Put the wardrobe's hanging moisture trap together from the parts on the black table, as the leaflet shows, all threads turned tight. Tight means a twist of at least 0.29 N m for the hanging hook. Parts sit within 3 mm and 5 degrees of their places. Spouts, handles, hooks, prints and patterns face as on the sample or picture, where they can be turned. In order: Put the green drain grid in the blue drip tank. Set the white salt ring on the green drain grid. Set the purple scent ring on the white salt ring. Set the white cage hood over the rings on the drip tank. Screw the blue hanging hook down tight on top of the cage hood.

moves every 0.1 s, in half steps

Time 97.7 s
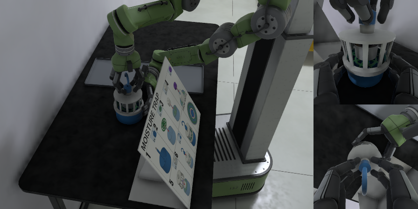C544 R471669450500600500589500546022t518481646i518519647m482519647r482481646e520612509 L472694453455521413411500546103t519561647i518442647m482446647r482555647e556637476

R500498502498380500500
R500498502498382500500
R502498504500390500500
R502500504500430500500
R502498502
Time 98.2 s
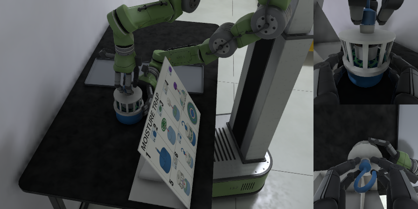C544 R471669450500600500523500597022t518481646i518519647m482519647r482481646e520613509 L472694453455521413411500546103t519561647i518442647m482446647r482555647e556637476

R502498502500496502500
hold
hold
R502498502500502500500t500502500i500497500m500497500r500502500
R502498502500506500500t500504500i500494500m500495500r500504500
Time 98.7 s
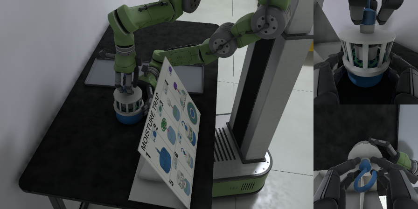C544 R471669450500600500523500597020t518482646i518518647m482518647r482481646e520613509 L472694453455521413411500546103t519561647i518442647m482446647r482555647e556637476

R502498502500510500500t500504500m500495500
R502500502500516500500t500504500i500494500m500495500r500504500
R502500502498534500500t500505500m500495500r500504500
R500498502498558500500t500499500r500504500
R500498504500586500500t500503499i500495498m500495498r500504499
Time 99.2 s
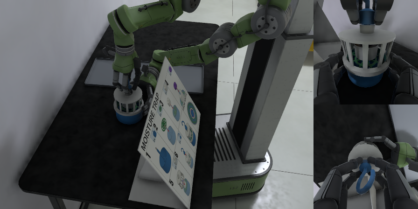C544 R471669450500600500555500583010t518486647i518511647m482511647r482487646e520613509 L472694453455521413411500546103t519561647i518442647m482446647r482555647e556637476

R502498504500606500500t500508496i500488494m500489494r500510495
R502498502500616500500t500516494i500479490m500480490r500519491
R502498502500620500500t500520490i500475486m500476487r500524487
R502496502500620500500t500519491i500475486m500477488r500523488
R502496502498618500500t500516492i500477487m500480489r500521489
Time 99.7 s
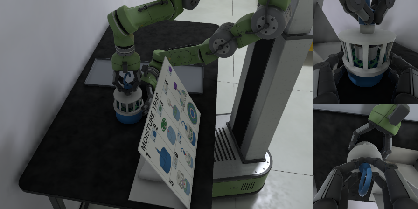C544 R471670450500600500600500491000t519491645i518507645m482504643r482492644e520610509 L472694453455521413411500546103t519561647i518442647m482446647r482555647e556637476

R500496502498620500500t500513494i500479489m500483491r500518491
R500496502500620500500t499511495i500482491m500486493r500516493
R500496502500620500500t499509496i500484492m500488494r500514494
R502496502500618500500t499508496i500486493m500490495r500512494
R502496504500618500500t499506497i500488495m500492496r500510496
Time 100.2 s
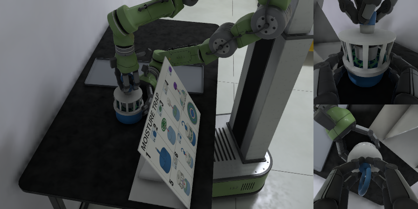C544 R471670450500600500537500407000t519491645i518507645m482505644r482492645e520607509 L472694453455521413411500546103t519561647i518442647m482446647r482555647e556637476

R502498504500620500500t499505498i500490496m500494497r500508497
R502498502500620500500t499504498i500491496m500495498r500506497
R502498502500618500500i500492496
R502498504500618500500t500504498i500492497m500495498r500505498
R504498503500620500500i500493497m500495498
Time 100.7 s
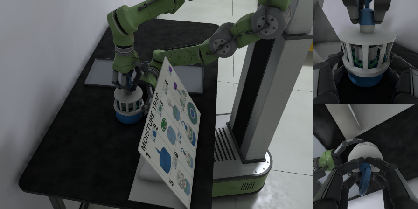C544 R471670450500600500434500425001t519490645i518507645m482506644r482491645e520602509 L472694453455520413411500546103t519561647i518442647m482446647r482555647e556637476

R504498501500620500500i500492497r500506498
R504498501498618500500i500491496m500494497
R504498501498618500500
R504498501500618500500
R502498502500620500500i500492497m500495498
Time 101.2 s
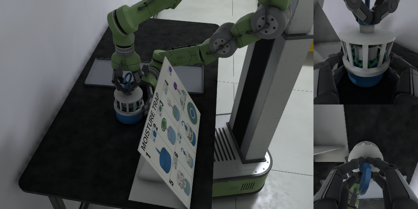C544 R471670450500600500403500525001t519490645i518508645m482506644r482491645e520596509 L472694453455521413411499546103t519561647i518442647m482446647r482555647e556637476

R504498501500620500500
R504498501500618500500
R504498501500612500500
R502498500498570500500
R502498500498526500500i500493497r500505498
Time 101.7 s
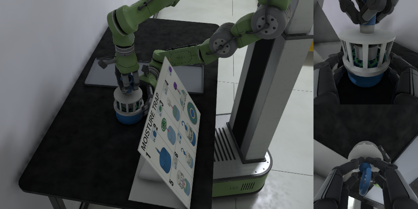C544 R471670450500600500456500590002t519490645i518508646m482506645r482491645e519593508 L472694453455521413411500546103t519561647i518442647m482446647r482555647e556637476

hold
Rt499501499i500496498m500498499r500501499
Rm500499499
R504498501500498500500t499499500i500499499m500502500r500499500e500508500
R504498501500496500500t500495501i500506501m500508502r500494501e500512500
R502498502500490500500t500492501i500510501m500511502r500491501e500516500 Le500502500
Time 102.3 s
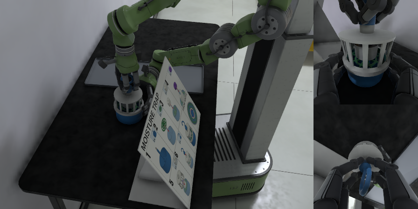C544 R471670450500600500455500590005t519489645i518509646m482509645r482490645e520595509 L472694453455521413411500546103t519561647i518442647m482446647r482555647e556638476

R502498502500484500500t500492501i500510501m500511502r500490502
R502498504500466500500i500509500m500510501
R502498504500442500500i500504500m500504500r500497500
R502498502500414500500i500501500m500501500
R502498502500394500500
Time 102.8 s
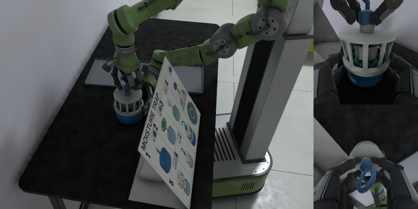C544 R471670450500600500422500562023t519481647i518520646m482520646r482481646e520597509 L472694453455521413411500546103t519561647i518442647m482446647r482555647e556638476

R502498502500384500500
R500498502500382500500
R500498504500382500500
R502498502500382500500
R502500502500384500500
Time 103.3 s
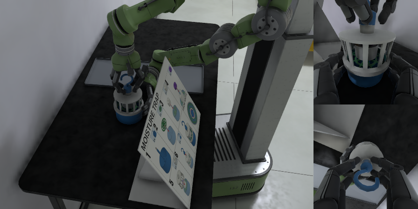C544 R471670450500600500408500460023t519481647i518519646m482519647r482481646e520602509 L472694453455521413411500546103t519561647i518442647m482446647r482555647e556638476

R502498502500384500500
R502498504500382500500
R502498502500382500500
R500498502500382500500
R500496500500384500500
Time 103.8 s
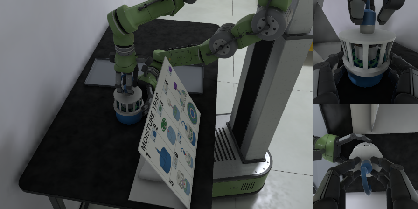C544 R471669450500600500493500400023t519481647i518519646m482519647r482481646e520605509 L472694453455521413411500546103t519561647i518442647m482446647r482555647e556638476

R502498502500382500500
R502498502500382500500
R502498502500384500500
R502498502500384500500
R502498502500382500500
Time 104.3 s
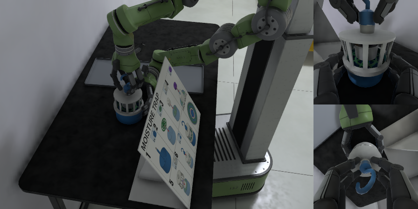C544 R471669450500600500585500447023t519481647i518519646m482519647r482481646e520608509 L472694453455521413411500546103t519561647i518442647m482446647r482555647e556638476

R502498502500382500500
R502498502500384500500
R502498502500384500500
R502498502498382500500
R502498502498382500500
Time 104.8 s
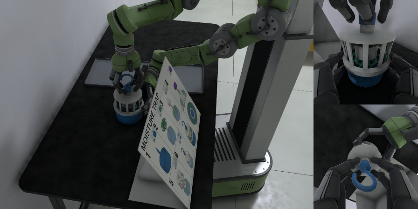C544 R471669449500600500586500551023t519481647i518519646m482519647r482481646e520611509 L472694453455521413411500546103t519561647i518442647m482446647r482555647e556638476

R502498504500384500500 Lt499487502i501522501m501521500r501477500
R500496502500390502500
R502498502500430500500
R502498502500474500500
hold
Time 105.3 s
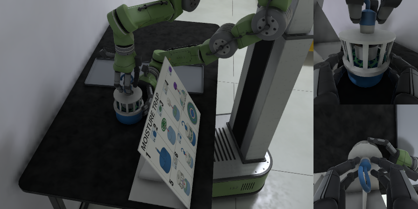C544 R471669450500600500528500596023t519481647i518519646m482519647r482481646e520612509 L472694453455521413411500546103t518561647i518442647m482446647r482555647e556638476

hold
R502500502500504500500t500503500i500498500m500497500r500502500
R502500502500506500500t500505500i500495500m500495500r500504500
R502498502500508500500
R502498502498516500500t500505500i500495500m500495500r500504500
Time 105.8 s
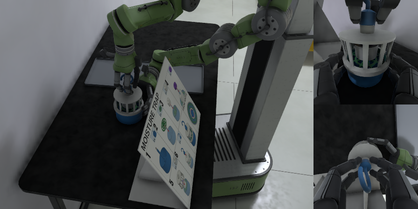C544 R471669450500600500532500595015t519485647i518516647m482516647r482483646e520612509 L472694453455521413411500546103t518561647i518442647m482446647r482555647e556638476

R502498504498536500500t500504500i500495500m500495500r500504500
R502498504500556500500r500504500
R500498502500578500500t500501500i500499500m500499500r500501501
R502500502500592500500t500509496i500489495m500489495r500510496
R502500504500598500500t500515493i500480490m500480490r500519491
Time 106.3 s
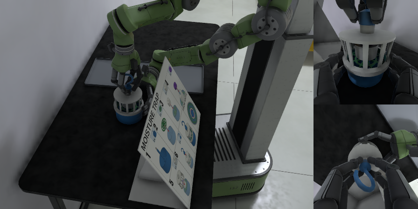C544 R471669450500600500578500562007t519488647i518510646m482510646r482488646e520611509 L472694453455521413411500546103t518561647i518442647m482446647r482555647e556638476

R502498502500600500500t500518491i500477487m500476487r500523487
R502496502500602500500t499514494i500483492m500483492r500517492
R500494502500602500500t499509496i500488494m500487494r500513494
R500496502500600500500t499509496
R502496502500600500500i500487494
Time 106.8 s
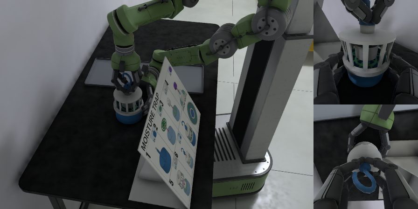C544 R471669450500600500597500474000t519492645i518506644m482506644r482492644e520608509 L472694453455521413411500546103t518561647i518442647m482446647r482555647e556638476

R502496502500600500500t499507497i500491496m500491496r500509496
R502496504500600500500t499505499i500494498m500494498r500506498e498492498
R502496504500602500500t499505498
R502498502500602500500t499503499i500496499m500496499r500504499
R502498502500600500500t499502499i500497499m500497499r500504499
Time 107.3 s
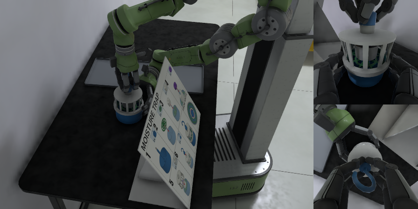C544 R471669450500600500536500407000t519492646i518507645m482507645r482491645e520605509 L472694453455520413411500546103t518561647i518442647m482446647r482555647e556638476

R502498504500600500500t499501499i500498499m500498499r500503499
R502498504500600500500i500498499m500498499r500502499
R502498504500600500500t499500500i500499500m500499500r500501500
R502498502500602500500i500499500e498490498
R502500502500602500500i500500501m500499500e498502498
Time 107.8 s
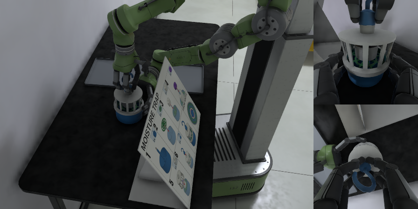C544 R471669450500600500447500415001t519491646i518508646m482509646r482490646e520601509 L472694453455520413411500546103t518561647i518442647m482446647r482555647e556638476

R502500502500600500500t499500500m500499500r500499500
R504500503500600500500e498502500 Le498498500
R504500503500602500500i500501500m500499500e500504502
R504500503498602500500t500499500e498500500
R504500501498600500500m500500499e498502500
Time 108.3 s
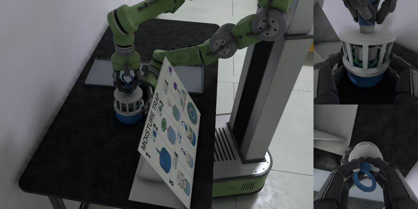C544 R471669450499600500400499493002t519491646i518509646m482509646r482490646e520601509 L472694453455521413411500546103t518561648i518442647m482446647r482555647e556638476

R504500501500600498500
R504500501500600498500e498504498 Le498500500
R502498502500600500500i500499500m500499500 Lt501488501
R504498501500602500500t499501500i500497499m500496499r500502499e500496500
R504498501500594500500t499502500i500496499m500495499r500503499e500498500
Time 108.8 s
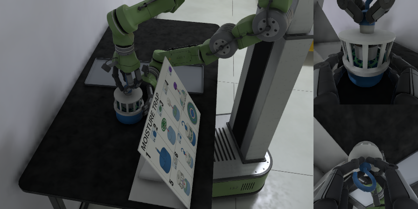C544 R471669450500600500434500575002t519491646i518509646m482510646r482490646e520601509 L472694453455521413411500546103t518561647i518442647m482446647r482555647e556638476

R504498501500560500500t499502499
Ri500498499m500497499r500502499
Rt499500500i500499500m500499500r500501500
Ri500500499r500501500
Ri500501500r500499500
Rt499498500i500503500m500502500r500498500
R502500502500496500500t499493500i500507501m500506500r500494500
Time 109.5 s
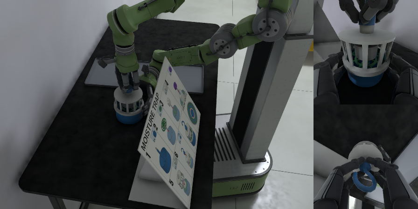C544 R471669450500600500456500590002t519491646i518509646m482509646r482490646e520601509 L472694453455521413411500546103t519561647i518442647m482446647r482555647e556638476

R502500502500490500500t499491501i500510501m500509501r500491501e500508500
R502498502500482500500t499490501i500510501m500509501r500491501e500510500
R504498500498464500500t499491501i500506500r500491501
R504498500500440500500i500502500r500495501
R502498502500414500500t500499500r500499500
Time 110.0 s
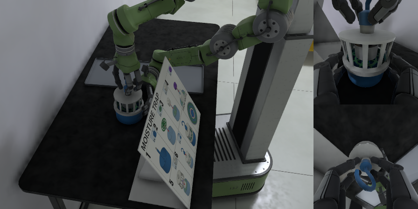C544 R471669450500600500434500575024t518479647i518519646m482519647r482480647e520603509 L472694453455521413411500546103t518561647i518442647m482446647r482555647e557639476

R500498502500394500500t500501500
R502500504500384500500
R502498502500380500500
R502498502500380500500
R502498502500382500500
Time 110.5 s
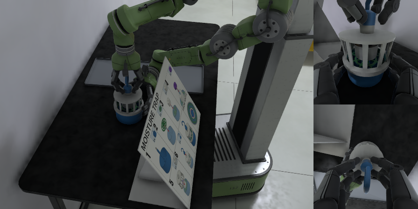C544 R471669450500600500402500480023t518480647i518519646m482519647r482480647e520606509 L472694453455521413411500546103t518561647i518442647m482446647r482555647e557639476

R502498502500380500500
R500498504500380500500
R500498502500382500500
R502500502500382500500
R502500502500382500500
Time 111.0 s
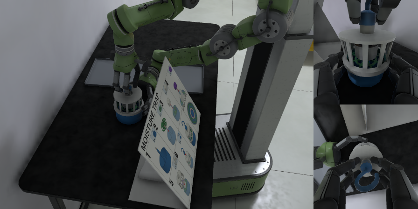C544 R471669450500600500473500404023t518480647i518519647m482519647r482480647e520610509 L472694453455521413411500546103t518561647i518442647m482446647r482555647e557639476

R502498502500380500500
R502498502500382500500
R502498502500382500500
R502498502500382500500
R502498504500388500500
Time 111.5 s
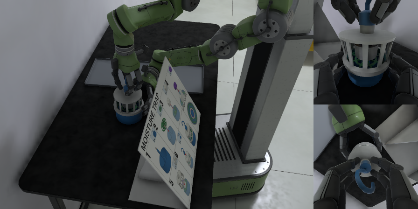C544 R471669450500600500574500433023t518480647i518519646m482519647r482480647e520612509 L472694453455521413411500546103t518561647i518442647m482446647r482555647e557639476

R502498502500428500500
hold
hold
hold
Rt500503500i500497500m500496499r500503500
R502498504500504502500t500505500i500495500m500494499r500505500
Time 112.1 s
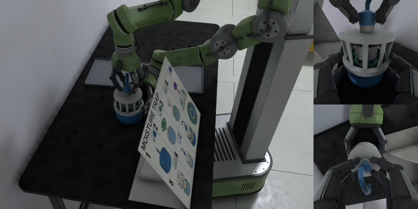C544 R471669450500600500591500459022t518481647i518519647m482519647r482481647e520612509 L472694453455521413411500546103t518561647i518442647m482446647r482555647e557639476

R502498504500510502500m500494500
R502500502500516500500t500505500i500495500m500495500r500505500
R502500502500534500500t500505500i500495500m500496500r500505500
R500498502500558500500t500503499i500496498m500496498r500505498
R502498502500580500500t500511495i500483492m500482492r500518492
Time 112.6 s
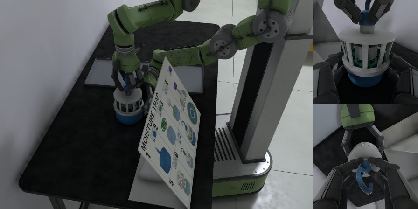C544 R471669450500600500577500436007t518488647i518512646m482513647r482487647e520612509 L472694453455521413411500546103t518561647i518442647m482446647r482555647e557639476

R502500504500596500500t500516491i500476487m500474486r500525487
R502498504498604500500t500518490i500475485m500473484r500526485
R502496502498608500500t500511494i500485492m500482490r500517491
R502496502500606500500t500509496i500487493m500483492r500516492
R502496502500606500500t500510495i500486493m500483491r500517491
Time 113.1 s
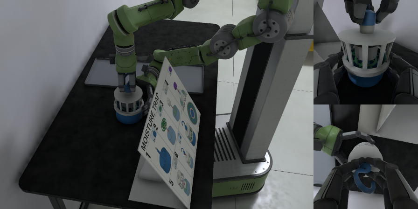C544 R471670450500600500494500400000t519492644i518506644m482508644r482492644e520609509 L472694453455520413411500546103t518561647i518442647m482446647r482555647e557639476

R502496502500606500500i500485492m500482491
R502496502500606500500t500512494i500484491m500481490r500519490
R502496502500606500500t499513493i500481490m500478488r500521488
R502496502498606500500t500516491i500478487m500475485r500524486
R502496502498606500500i500477486m500474484r500525485
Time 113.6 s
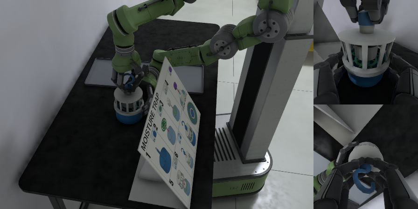C544 R471670450500600500414500450000t519492644i518506643m482508644r482492644e520604509 L472694453455520413411499546103t519561647i518441647m482446647r482555647e557639476

R502496502500606500500t500518491i500476486m500472484r500526485
R502496502500606500500
R502496502500608500500t499516492m500473484
R502498502500608500500t499511494i500479488m500474486r500525486
R502498502500500500500t499508496i500482491m500478489r500522489 L502498502500500500500
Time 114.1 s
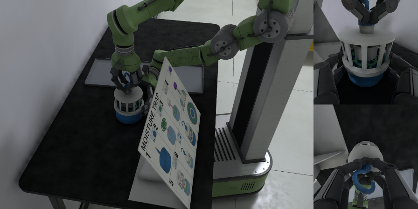C544 R471670450500600500409500542000t520498642i518504643m482507644r482492644e520598509 L472694453454520414412499547103t519561647i518441647m482446647r482555647e558639476

hold
Rt498508496i500481490m500479488r500523488
Ri500479488r500524487
hold
Rt498506497i500479489m500480489r500523488
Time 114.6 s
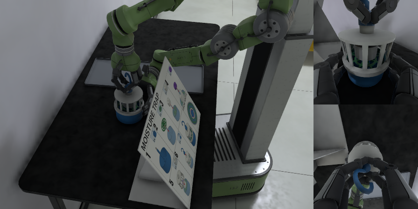C544 R471670450500600501403500524000t521500642i518506645m482504645r482491646e520599509 L472694453455520413411499546103t519561647i518441647m482446647r482555647e557639476

R502498502498506500500t498501500i500488494m500488494r500515493e500508502
R502500502498518500500t498498502i500492497m500492497r500511496e500516502 Le502500500
R502500502500530500500t498496502i500495498m500495498r500508497e500520500 L500498502e500498500
R502500504500538500500t498495502i500498499m500497498r500506498
R502500502500546500500t498495502i500501500m500497498r500504498
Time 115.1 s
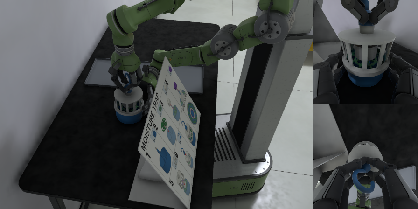C544 R471669450500600500410500543000t520496643i518505644m482507646r482491646e520602509 L472694453454521413412499547103t519561647i518441647m482446647r482555647e557639476

R502500502500550500500t499496502i500502501m500498499r500502499
R502500502500552500500t499497502m500498499r500501500
R502498502500554502500t499497502i500504502m500499500r500499501
R502498502500484500500 L502498502500498500500
hold
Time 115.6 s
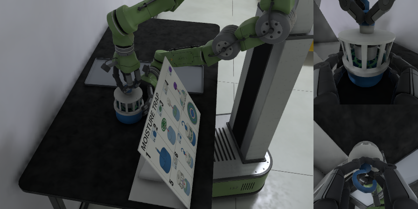C544 R471669450500600501424500565000t520495645i518505644m482510647r482493646e520599509 L472694453452521415413499549103t518561647i518441647m482446647r482555647e559639475

Rt499498501i500502501m500496499
hold
hold
R502500502500524500500i500502501m500498499
R502500502500550500500
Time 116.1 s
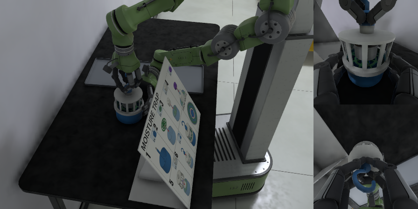C544 R470669450501600501424500564000t520495645i518505645m482509647r482492646e519599509 L472694453454521414412499547103t518561647i518441647m482446647r482555647e558639475

R502500502500568502500t499496501i500504501m500500499r500499500
R502498502500574502500t499497501
R502498502500552500500i500505502
R502498502498524500500
Rt499498501
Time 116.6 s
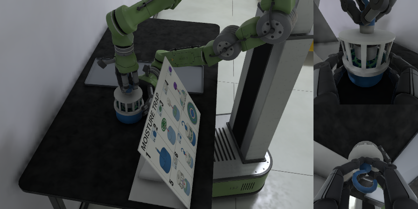C544 R471670450501600501458500591000t519492645i518504644m482510646r482495645e519596509 L472694453451521415413499550103t518560647i518441647m482446647r482555647e559639475

hold
R500498500500506500500i500506502m500499500r500496501
R500498500500498500500t499492501i500513503m500506501r500489502
R502498502500490500500t499479501i500526503m500519501r500475502
R502498502500486502500t500472501i500534503m500528500r500467502
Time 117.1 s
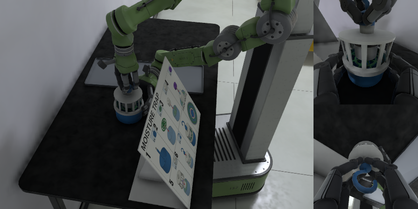C544 R471670450501600501452500588006t518483647i518505643m482516647r482494644e519597509 L472694453452521415413499549103t518560647i518441647m482446647r482555647e559639475

R502496502498486502500t500477500i500538504m500524500r500463502
R502496502500490500500i500531501m500515499r500470500
R502500504500492500500i500511499r500489499
Ri500502500r500498500e500536500
Ri500498500r500502500e500536500
